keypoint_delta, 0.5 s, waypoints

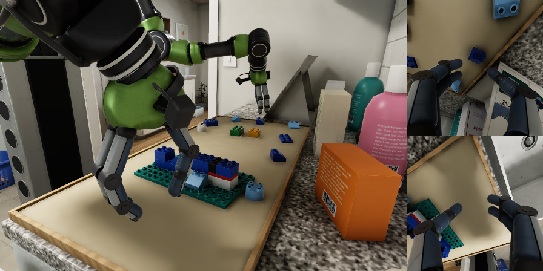R -61 157 258, 0 100 -1, -77 0 -64, 43, tips 0 -31 145, 12 29 147, -12 30 146. L 220 177 907, 16 98 -8, 4 7 100, 43, tips 0 30 145, 12 -30 146, -12 -30 146. Base. Camera 251, 0 30 95, 100 0 0

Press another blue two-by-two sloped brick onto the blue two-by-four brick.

R500500500504500503497500497t500500500i500500500m500500500 L502536500499501493500500502t500499500i500501500m500502500 B500500500
